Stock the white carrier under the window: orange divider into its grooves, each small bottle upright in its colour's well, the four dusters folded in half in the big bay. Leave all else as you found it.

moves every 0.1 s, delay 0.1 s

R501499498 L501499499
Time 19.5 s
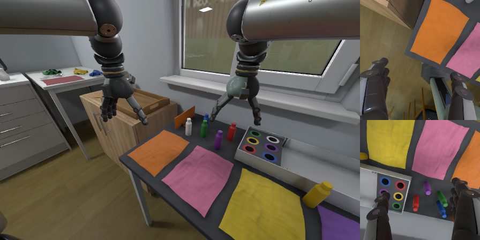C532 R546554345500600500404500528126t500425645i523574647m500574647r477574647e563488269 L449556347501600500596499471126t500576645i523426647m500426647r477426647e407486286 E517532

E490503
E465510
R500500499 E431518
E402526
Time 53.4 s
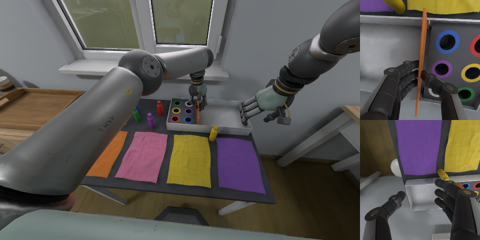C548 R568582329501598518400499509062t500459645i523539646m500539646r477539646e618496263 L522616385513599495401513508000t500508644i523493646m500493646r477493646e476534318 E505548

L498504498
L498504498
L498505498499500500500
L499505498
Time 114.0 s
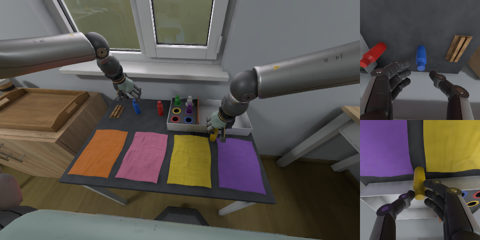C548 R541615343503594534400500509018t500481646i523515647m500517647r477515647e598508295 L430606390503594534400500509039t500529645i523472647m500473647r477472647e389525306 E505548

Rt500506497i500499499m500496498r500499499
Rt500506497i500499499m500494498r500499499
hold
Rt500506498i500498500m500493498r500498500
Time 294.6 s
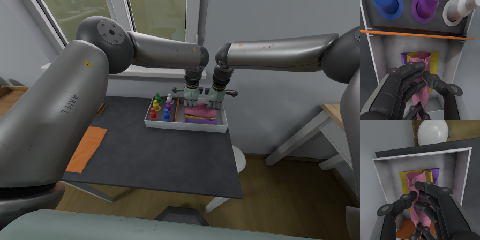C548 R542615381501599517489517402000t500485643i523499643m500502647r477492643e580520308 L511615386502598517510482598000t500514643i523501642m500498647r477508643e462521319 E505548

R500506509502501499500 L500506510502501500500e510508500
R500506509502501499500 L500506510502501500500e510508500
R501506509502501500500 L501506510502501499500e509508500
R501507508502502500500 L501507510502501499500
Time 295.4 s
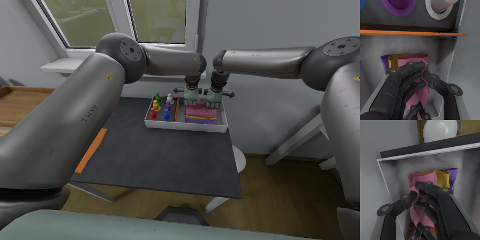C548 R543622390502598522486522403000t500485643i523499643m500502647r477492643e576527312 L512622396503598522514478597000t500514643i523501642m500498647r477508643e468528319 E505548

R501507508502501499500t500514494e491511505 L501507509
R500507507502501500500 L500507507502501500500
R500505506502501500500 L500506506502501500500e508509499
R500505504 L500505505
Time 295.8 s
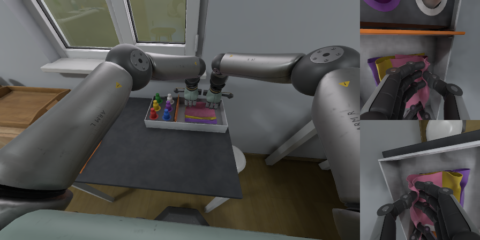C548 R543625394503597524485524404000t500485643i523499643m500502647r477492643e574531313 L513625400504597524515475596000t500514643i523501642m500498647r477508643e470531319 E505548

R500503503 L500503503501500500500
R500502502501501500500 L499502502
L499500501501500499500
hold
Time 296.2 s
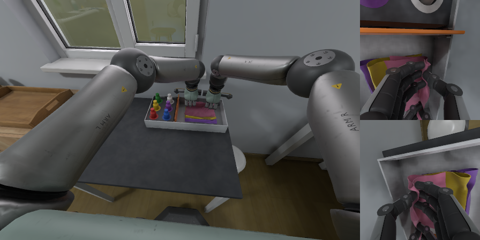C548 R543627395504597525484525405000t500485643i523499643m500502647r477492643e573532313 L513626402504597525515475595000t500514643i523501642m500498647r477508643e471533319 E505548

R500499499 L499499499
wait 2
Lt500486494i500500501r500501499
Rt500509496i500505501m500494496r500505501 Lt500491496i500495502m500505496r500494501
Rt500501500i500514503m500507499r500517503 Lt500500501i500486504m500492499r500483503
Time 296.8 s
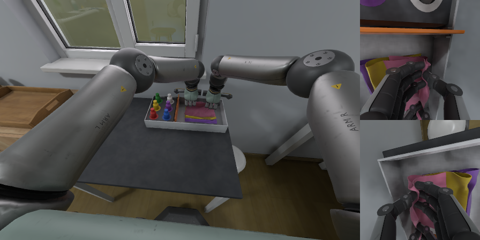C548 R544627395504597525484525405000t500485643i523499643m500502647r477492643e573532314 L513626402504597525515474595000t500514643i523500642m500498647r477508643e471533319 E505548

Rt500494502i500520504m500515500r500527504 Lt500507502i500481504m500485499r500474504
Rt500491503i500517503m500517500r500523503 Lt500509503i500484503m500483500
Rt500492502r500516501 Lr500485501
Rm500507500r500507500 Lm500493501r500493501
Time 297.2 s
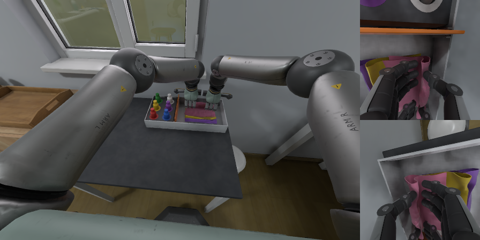C548 R544627395504597525484525405017t500481644i523517646m500516646r477515646e573532314 L513626402504597525515474595017t500519644i523483646m500484646r477485646e471533319 E505548

Rr500503500 Li500498500r500497500
Lt500501500
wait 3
R499497499 L499497498
R499494499 L499494498
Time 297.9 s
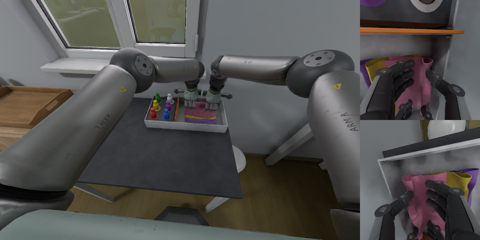C548 R544627395504597525484525405024t500478645i523520647m500520646r477519646e573532313 L513626402504597525515474595024t500522645i523480647m500480647r477480646e471533319 E505548

R499490499 L498490499
R500486499i500501500r500501500 L498486498t500501500i500499500r500499500
R499482496 L498483495
R498480492500499500500t500498500i500502500m500502500r500503500 L498480491500500501500m500499500r500498500
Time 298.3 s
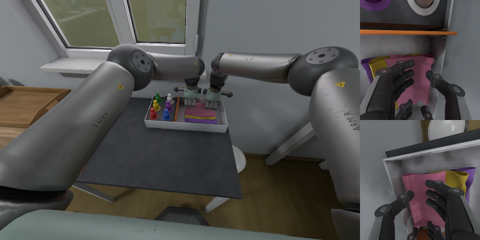C548 R544622396504597525484526405024t500478645i523520647m500520646r477520646e574529313 L513622401504597525515474595024t500522645i523480647m500480647r477480646e470529319 E505548

R498477486499498500500i500502500 L496477484499499501500t500502500i500498500m500498500r500498500
R498475480498498500500 L494476479498498500500e487482499
R496474475498498500500t500496500i500504500m500503500r500503500 L493475474498498500500t500504500i500496500m500496500r500496500e482482500
R492476472498498500500t500498500i500502500m500502500r500502500 L491476471498498501500t500501500i500499500m500499500r500499500e479483500
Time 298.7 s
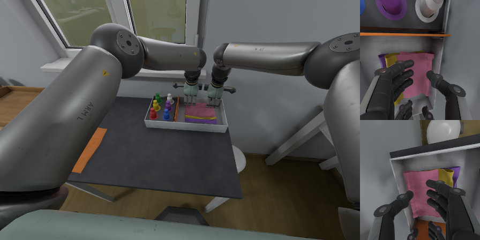C548 R543613389503597524486524404028t500476645i523522647m500522647r477522646e579521309 L511612395504597524514476596028t500523645i523478647m500478647r477478646e463519318 E505548

R488482470497498500500t500496500i500504500m500504500r500504500 L486482469497499501500t500504500i500496500m500496500r500496500e474488502
R482490469496499500500t500498500i500501500m500502500r500502500 L482490468496499501500t500501500i500499500m500499500r500499500e471491502
R479496467496499500500t500496500i500504500m500504500r500504500 L478495467496499501500t500504500i500496500m500496500r500496500
R477498467496499500500t500498500i500501500m500501500r500501500 L476497467496499501500t500501500i500499500m500499500r500499500
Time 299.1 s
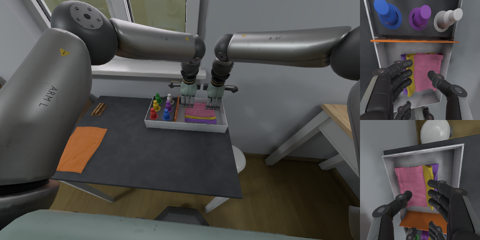C548 R537607376502598520489520403034t500473645i523525647m500525647r477526646e582516306 L506606381502598520512480597033t500526645i523475647m500475647r477475647e449513318 E505548

R478498467496499500500t500496500i500504500m500504500r500504500 L477498467495499500500t500504500i500496500m500496500r500496500
R477498467496499501500t500498500i500501500m500501500r500501500 L477498466495499500500t500501500i500499500m500499500r500499500
R477499466496499501500t500496500i500504500m500504500r500504500 L476499466496499501500t500504500i500496500m500496500r500496500
R477499466495499500500t500499500i500501500m500501500r500501500e493496500 L477498466496499501500t500501500i500499500m500499500r500499500
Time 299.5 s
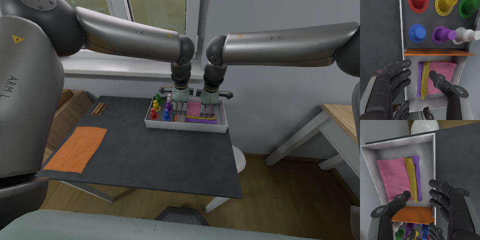C548 R528606362502599515490515402040t500470645i523528647m500528647r477528646e582515306 L496606366501599514511486598038t500529645i523472647m500473647r477472647e436509317 E505548

R477498466495499500500t500496500i500504500m500504500r500504500e491495500 L477498466496499501500t500504500i500496500m500496500r500496500
R477498467496500500500t500499500i500502500m500501500r500501500e490494500 L476498466496499501500t500501500i500499500m500499500r500499500
R476501468496500501500t500497500i500504500m500503500r500503500e489496501 L476500468496499500500t500504500i500496500m500496500r500496500
R475504471497499501500i500502500 L475504470496500500500t500504500e475498493
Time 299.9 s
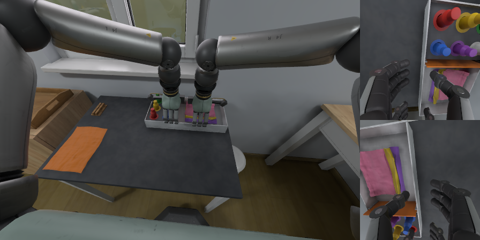C548 R518606347501600509491509401045t500468645i523531647m500531647r477531646e578512306 L486605352500600509510491599043t500531645i523470647m500470647r477470647e423507314 E505548

R473508473497500500500m500502500 L472508472496500501500
R472510474497500500500t500498500 L472509474497500501500
R471512474497500501500 L471511474497500501500
R472511474497500501500t500499500 L471511474497500500500
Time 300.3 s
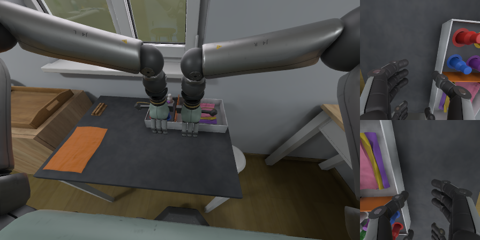C548 R506610336501600504491504400049t500466645i523532647m500532647r477532646e570514309 L474609340500600505510495599049t500534645i523467647m500467647r477467647e411508310 E505548

R474510476 L473511476497500500500
R477509479498500500500 L476509479497500501500
R480507481498500501500 L480508482
R483507484498500501500 L483506484498500501500
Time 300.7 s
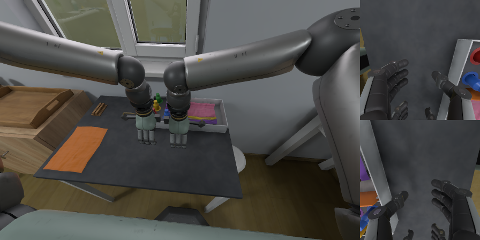C548 R495614326501600501491501400049t500466645i523532647m500533647r477532646e562517311 L463614330500600501510499600049t500535645i523467647m500467647r477467647e401511307 E505548

R487505487 L486505486
R490503490499500500500 L489504489499500500500e491500494
R494502492 L494502493e495500496
R497501495 L497500496
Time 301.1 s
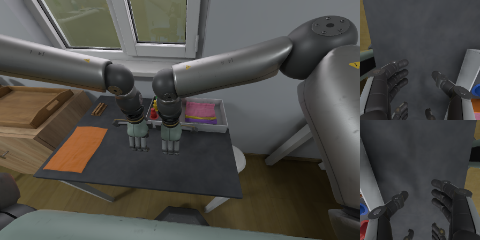C548 R489617321501600499491499400049t500466645i523532647m500533647r477533646e558519312 L458616325500600499510501600050t500535645i523467647m500467647r477467647e396511304 E505548

L499500498
R500500499
hold
hold
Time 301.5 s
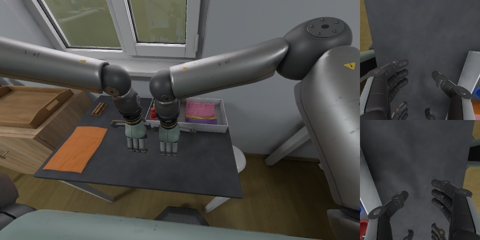C548 R489617320501600499491499400049t500466645i523532647m500533647r477533646e557519312 L457616324500600499510501600050t500535645i523467647m500467647r477467647e396512304 E505548

hold
hold
R502499499 L502499499
R503499499 L503499499
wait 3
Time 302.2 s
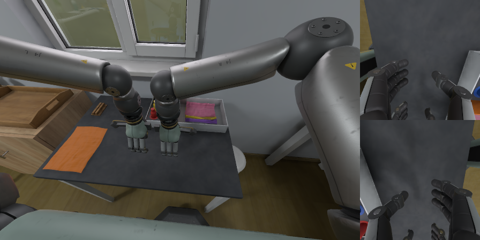C548 R489617320500600499491499400049t500466645i523532647m500533647r477533646e558519312 L457616324500600499510501599050t500535645i523467647m500467647r477467647e396511304 E505548

hold
B500505500
B500513500
B500522500
L497500499 B500531500
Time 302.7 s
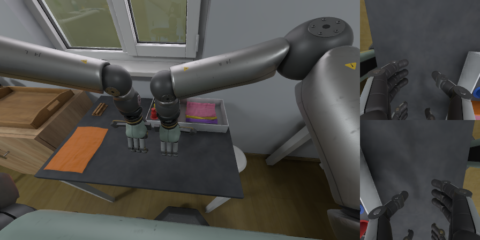C548 R489617320500600499491499400049t500466645i523532647m500533647r477533646e555519312 L457616324499600499510501600050t500535645i523467647m500467647r477467647e393511304 E505548

B500540500
B501547500
B501553501
B500558501
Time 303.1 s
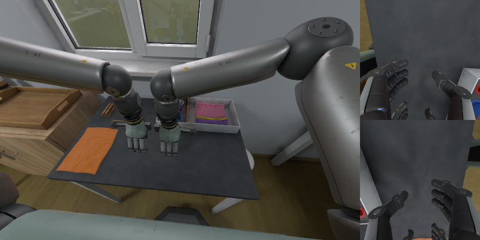C548 R489617320500600499491499400049t500466645i523532647m500533647r477533646e554519312 L457616324499600499510501600050t500535645i523467647m500467647r477467647e393512305 E505548

B500563500
B500566500
B501566501
B501567501
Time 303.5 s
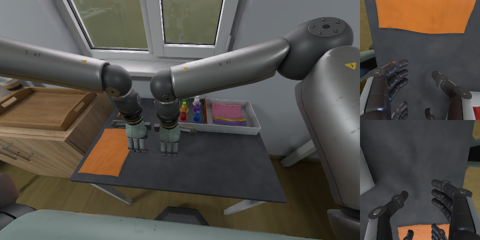C548 R489617320500600499491499400049t500466645i523532647m500533647r477533646e554519312 L457616324500600499510501600050t500535645i523467647m500467647r477467647e392512305 E505548

B500566500
B500563500
B500560501
B501556501
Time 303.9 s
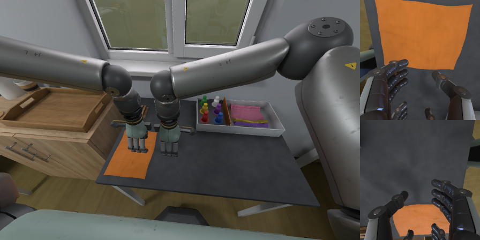C548 R489617320501600499491499400049t500466645i523532647m500533647r477533646e555519312 L458616324500600499510501600050t500535645i523467647m500467647r477467647e393511304 E505548

B501550500
B500541500
B500533501
B500525500
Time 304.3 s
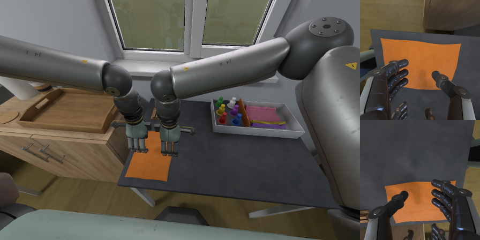C548 R490617320501600498491499400049t500466645i523532647m500533647r477533646e558519311 L458617324500600499510501599050t500535645i523467647m500467647r477467647e396511304 E505548

B500517500
B500508500
hold
hold
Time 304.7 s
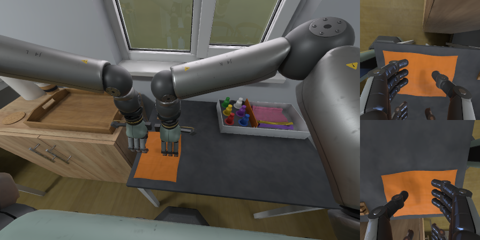C548 R490617320501600499491499400049t500466645i523532647m500533647r477533646e559519312 L458616324500600499510501599050t500535645i523467647m500467647r477467647e397511304 E505548

hold
hold
hold
R500501499 L500501499
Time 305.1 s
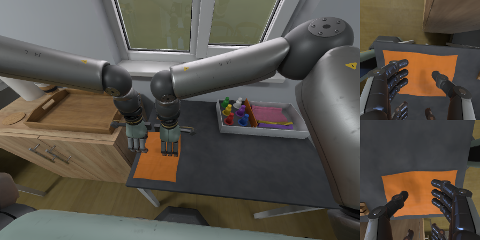C548 R489617320500600499491499400049t500466645i523532647m500533647r477533646e558519312 L457616324500600499510501600050t500535645i523467647m500467647r477467647e396512304 E505548

R502504499 L502503499
R502508499 L503508498
R502511498 L502511498
R501512498 L502513498
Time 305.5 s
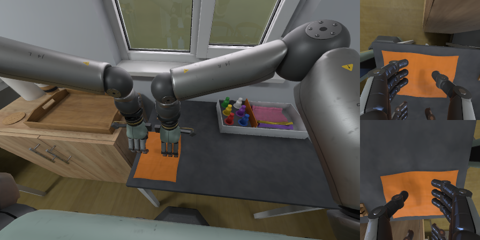C548 R489620320500600498491498400049t500466645i523532647m500533647r477533646e558521312 L458619324500600499510501599050t500535645i523467647m500467647r477467647e397513306 E505548

R501513498 L502514498
R502515498 L502515498
R502515498 L502515497500499500500
R501514498500500501500 L503515497
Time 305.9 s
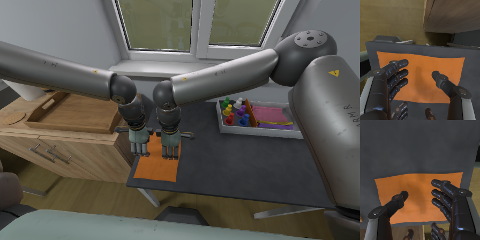C548 R490626320501600499491499400049t500466645i523532647m500533647r477533646e557525314 L458626324500600499510502600050t500535645i523467647m500467647r477467647e398517309 E505548

R501514498 L503514498
R502513499 L502513498e500517507
R501512498 L502512498e497518506
R500509498 L501509498
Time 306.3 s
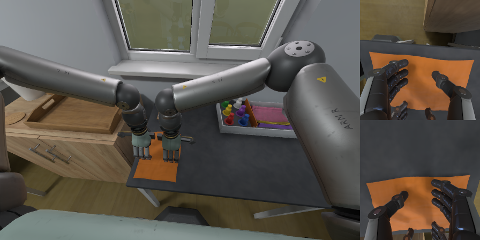C548 R490632319500600498491498400049t500466645i523532647m500533647r477533646e557530315 L459632323500600498509502600050t500535645i523467647m500467647r477467647e398524311 E505548

R501505499 L501505499
hold
hold
hold
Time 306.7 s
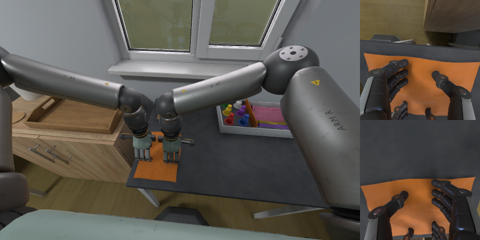C548 R490634319500600498491498400049t500466645i523532647m500533647r477533646e557530315 L459634323500600499509502600050t500535645i523467647m500467647r477467647e399525312 E505548

hold
R500500499 L500500499
R501501499 L501501499
R501501499 L501501498
R501501499 L501501498
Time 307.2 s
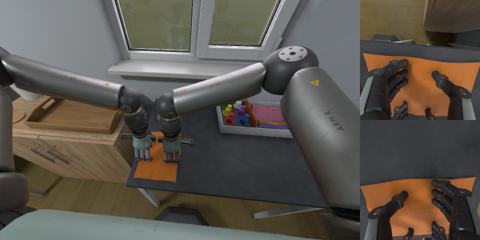C548 R490635319500600498491498400049t500466645i523532647m500533647r477533646e557531315 L459635323500600499509501600050t500535645i523467647m500467647r477467647e399525312 E505548

R501502499 L501502499
hold
Ri500501500 L501501499
hold
R501501499
hold
Ri500501500m500501500
Rt500499500
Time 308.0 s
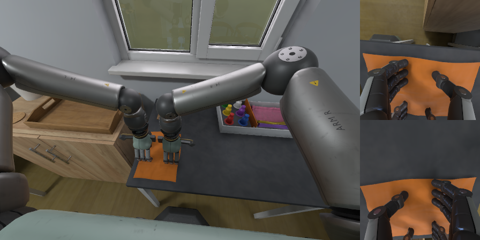C548 R490635320500600499491499400049t500466645i523533646m500533647r477533646e556531315 L459635323500600499509501600050t500535645i523467647m500467647r477467647e399525312 E505548

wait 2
Rt500503500i500497500m500497500r500497500 Lt500496500i500504500m500504500r500504500
Rt500504500i500495500m500495500r500495500 Lt500495500i500505500m500506500r500505500
L501502499i500505500r500505500
R501502499t500505500i500495500m500495500r500495500 Lt500495500i500505500m500506500r500505500
Ri500495500m500495500r500495500 L501501498t500495500i500505500m500506500r500505500
R501501498t500505500i500495500m500495500r500495500 Lt500499500i500505500m500506500r500505500
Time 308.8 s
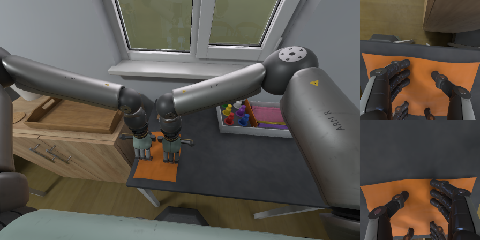C548 R490635320500600499491499400044t500467645i523529647m500529647r477528646e556531315 L459635323500600500509501600042t500533645i523472647m500473647r477473647e399525312 E505548

Rt500500501i500495500m500495500r500495500 Li500505500m500506500r500505500
Rt500499500i500495500m500495500r500495500 Li500506500m500506500r500505500
Ri500495500m500495500r500495500 Li500506500m500506500r500505500
Ri500495500m500495500r500495500 Li500506500m500506500r500505500
